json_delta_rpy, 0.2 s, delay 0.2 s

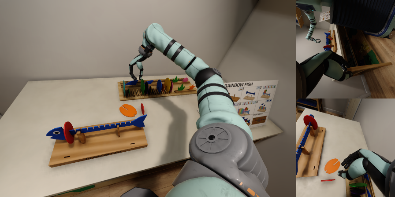R 500 -392 993, -42 10 -90, 84 42 -35, 16, tips 13 25 105, 18 54 106, 4 53 106. L 319 530 852, 53 -4 -84, 5 100 -1, 10, tips 13 -28 104, 18 -51 105, 3 -51 105. Base. Head -45 37. Camera 146 -61 1325, 45 -56 -69, -70 -71 13

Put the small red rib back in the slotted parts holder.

{"right": {"position": {"x": -5.2, "y": -6.7, "z": -5.7}, "rotation": {"roll": 1.4, "pitch": -0.7, "yaw": 1.5}}}
